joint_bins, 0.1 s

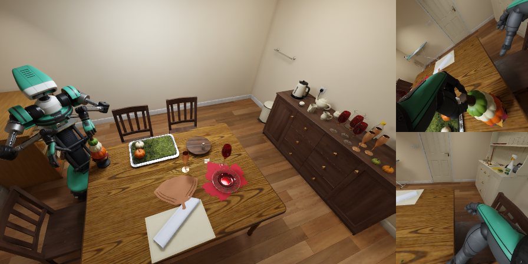R joints 61 48 -47 117 28 -98 115, 566 -210 335, 50 30 -82, 51 -86 0, 96, tips 15 -23 117, 21 117 118, 4 117 119, -13 118 115, -28 115 95. L joints 74 23 -49 98 51 -93 33, 538 22 359, 0 0 -100, -92 39 0, 7, tips 10 -29 124, 21 -58 126, 7 -44 69, -10 -41 62, -21 -41 56. Torso joints 295. Base. Camera 1799 -390 1414, -38 63 -68, 83 55 5

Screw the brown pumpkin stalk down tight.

128 128 128 128 128 128 128 255 128 128 128 128 128 128 128 128 128 128 128 128 128 128 128 128 128 128 128 128 128 128 0 127 127 128 128 128 128 128 128 128 128 128 128 128 128 128 128 128 128 128
